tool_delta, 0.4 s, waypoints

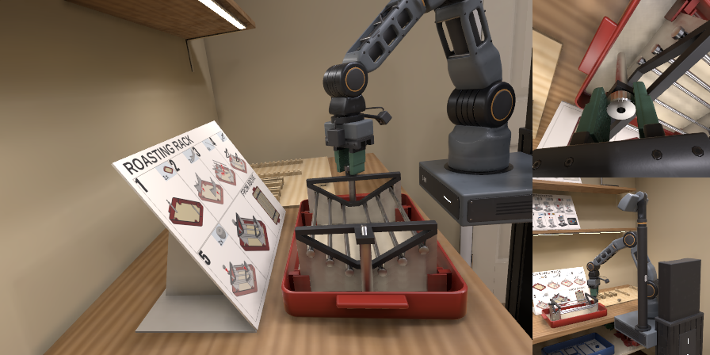R 164 203 695, 0 100 0, 55 0 -84, 28. Base. Camera 332, -4 28 96, 99 14 0

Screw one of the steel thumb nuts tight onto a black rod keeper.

R500500500500500500510 B500500501
